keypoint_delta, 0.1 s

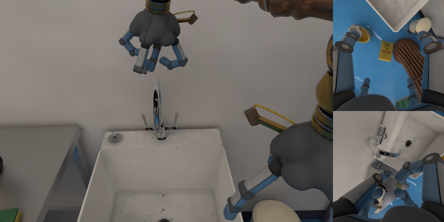R -60 326 662, -17 96 21, -37 14 -92, 14, tips 0 0 178, 34 0 132, 0 34 132, -34 0 132. L 202 385 227, 0 100 0, 1 0 100, 195, tips 0 110 179, 110 0 179, 0 -110 179, -110 0 179. Camera 1641, -3 60 80, 100 4 0

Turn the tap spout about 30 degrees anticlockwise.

R503484497504499504501500496t500499500i500500500m500500500r500500500 L500500500499500501499500501
